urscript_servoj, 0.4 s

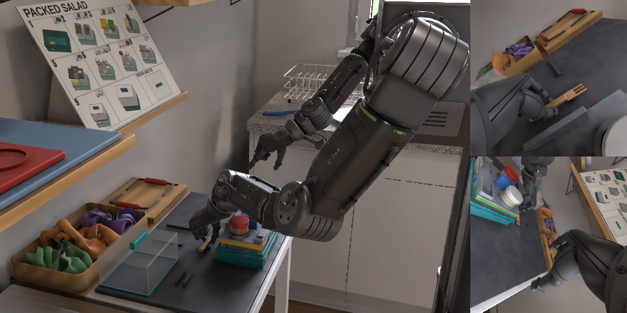R joints 18 83 -71 121 -34 -24 79, 384 -315 145, 37 -13 -92, 75 63 21, 48, tips 13 -2 104, 12 80 106, 5 37 63, -9 33 55, -18 33 50. L joints 26 -2 -58 65 -1 -53 60, 478 -96 27, -9 -17 -98, -99 10 7, 2, tips 13 -29 104, 13 -48 106, 5 -38 53, -8 -36 47, -18 -35 43. Torso joints 936. Base. Camera 160 960 684, 22 -90 -37, -97 -23 1
servoj([0.3098, 1.4572, -1.2407, 2.1081, -0.5944, -0.4175, 1.3740]) # right
rq_move(105) # right
set_thumb([0.013, -0.002, 0.104]) # right
set_index([0.012, 0.080, 0.106]) # right
set_middle([0.005, 0.037, 0.063]) # right
set_ring([-0.009, 0.033, 0.055]) # right
set_little([-0.018, 0.033, 0.050]) # right
servoj([0.4465, -0.0282, -1.0188, 1.1393, -0.0153, -0.9270, 1.0397]) # left
rq_move(249) # left
set_thumb([0.013, -0.029, 0.104]) # left
set_index([0.013, -0.048, 0.106]) # left
set_middle([0.005, -0.038, 0.053]) # left
set_ring([-0.008, -0.036, 0.047]) # left
set_little([-0.018, -0.035, 0.043]) # left
set_torso([0.936])
set_base([0.000, 0.000, 0.0000])

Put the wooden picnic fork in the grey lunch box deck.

servoj([0.3778, 1.4162, -1.2645, 2.1210, -0.4282, -0.4241, 1.1831]) # right
set_thumb([0.013, -0.002, 0.105]) # right
set_index([0.013, 0.080, 0.106]) # right
servoj([0.4547, 0.0027, -1.0273, 1.2471, 0.0101, -1.0128, 1.0387]) # left
rq_move(254) # left
set_thumb([0.014, -0.041, 0.100]) # left
set_index([0.015, -0.036, 0.101]) # left
set_middle([0.005, -0.037, 0.054]) # left
